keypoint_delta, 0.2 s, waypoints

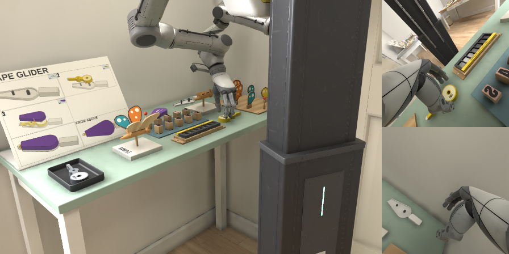R 72 265 1695, 0 100 0, -74 0 68, 62, tips 12 12 134, 25 90 135, 7 90 135, -11 44 71. L 107 427 1344, 0 100 0, -43 0 90, 58, tips 13 -14 134, 26 -88 136, 7 -88 135, -11 -43 71. Base. Camera 465, -1 34 94, 100 4 0

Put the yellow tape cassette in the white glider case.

R500500500504500498497500504t500500500i500500500m500501500r500499499 L500514499503500494496500509t501494500i500505500m500505500r500500500
